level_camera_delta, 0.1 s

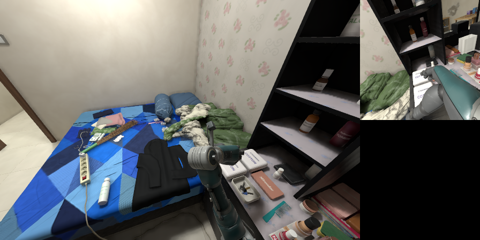R 203 409 386, 15 60 79, 98 -1 -18, 96, tips 15 -12 123, 21 106 124, 4 106 126, -12 107 122, -28 104 102. Base. Head -15 34. Camera 886, 0 56 83, 100 0 0

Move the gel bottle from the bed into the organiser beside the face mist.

R500500500t500500500i500500500m500500500r500500500l500500500 B522494572
